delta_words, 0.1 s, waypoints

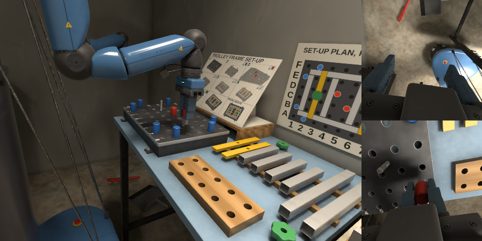R 38 205 623, 0 100 -1, 51 -1 -86, 24. L -350 199 1250, 0 100 0, 55 0 -83, 94. Base. Camera 331, 3 34 94, 100 -9 0

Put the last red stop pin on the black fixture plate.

R left 26 down 1 away 57 tipaway 0 close 11 L right 0 B500500500
